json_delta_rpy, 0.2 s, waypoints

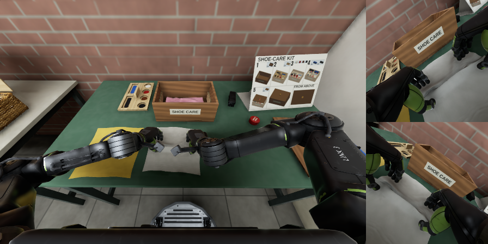R 383 -31 36, 10 14 -98, 99 10 12, 40, tips 15 20 124, 21 76 125, 4 76 125, -13 75 122, -28 77 109. L 394 116 34, 6 -14 -99, -98 18 -9, 42, tips 15 -19 124, 21 -76 126, 4 -77 125, -12 -75 122, -28 -77 109. Base. Head 0 49. Camera 100 1 526, 66 0 -75, 0 -100 0

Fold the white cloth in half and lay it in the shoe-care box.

{"right": {"position": {"x": 0.4, "y": 0.2, "z": 0.1}, "rotation": {"roll": 0.0, "pitch": 0.0, "yaw": 0.1}, "thumb": {"thumb_x": -0.1, "thumb_y": -1.5, "thumb_z": 0.0}, "index": {"index_x": 0.0, "index_y": -0.5, "index_z": 0.0}, "middle": {"middle_x": 0.0, "middle_y": -1.0, "middle_z": 0.1}, "ring": {"ring_x": 0.0, "ring_y": 0.6, "ring_z": 0.0}, "little": {"little_x": 0.1, "little_y": -0.2, "little_z": 0.0}}, "left": {"position": {"x": 0.4, "y": -0.2, "z": -0.3}, "rotation": {"roll": 0.0, "pitch": 0.1, "yaw": 0.0}, "grip": 0.39, "thumb": {"thumb_x": 0.0, "thumb_y": -3.5, "thumb_z": -0.5}, "index": {"index_x": 0.0, "index_y": 3.5, "index_z": -0.7}, "middle": {"middle_x": 0.0, "middle_y": 2.9, "middle_z": 0.0}, "ring": {"ring_x": 0.0, "ring_y": -0.6, "ring_z": 0.0}, "little": {"little_x": 0.1, "little_y": 0.2, "little_z": 0.0}}, "base": {"forward": -0.1, "left": -0.1, "turn_left": 0.0}}
